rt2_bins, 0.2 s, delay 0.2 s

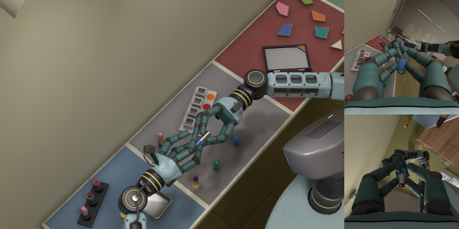R 419 -54 979, -1 100 0, -87 0 -50, 20, tips 19 -18 131, 19 18 131, -19 13 130, -19 -13 130. L 419 -5 1013, 0 -100 0, -87 0 50, 20, tips 19 18 131, 19 -18 131, -19 -15 131, -19 14 130. Base. Camera -62 527 2288, 38 -37 -85, -74 -67 -4

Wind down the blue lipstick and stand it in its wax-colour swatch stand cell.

0 128 128 128 128 128 128 208 128 128 128 128 128 128 128 128 128 128 128 128 127 130 128 128 128 128 193 128 132 128 128 124 128 128 124 129 128 132 128 128 128 128
